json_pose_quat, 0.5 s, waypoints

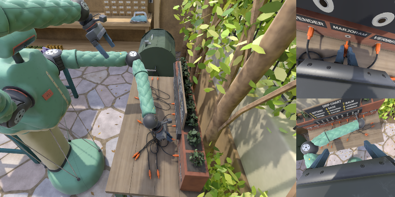R 555 33 1381, 50 0 -87, 1 -100 0, 110. L 902 -115 854, 62 0 -79, 0 -100 0, 12. Base. Camera 817 -718 1761, -7 73 -68, 100 8 -1
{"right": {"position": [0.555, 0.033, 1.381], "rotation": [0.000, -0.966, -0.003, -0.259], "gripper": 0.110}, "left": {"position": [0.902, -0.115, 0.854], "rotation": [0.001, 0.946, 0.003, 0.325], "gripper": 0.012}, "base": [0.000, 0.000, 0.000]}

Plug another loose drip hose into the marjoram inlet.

{"right": {"position": [0.555, 0.032, 1.381]}, "left": {"position": [0.913, -0.115, 0.854], "rotation": [0.001, 0.946, 0.002, 0.324], "gripper": 0.000}}
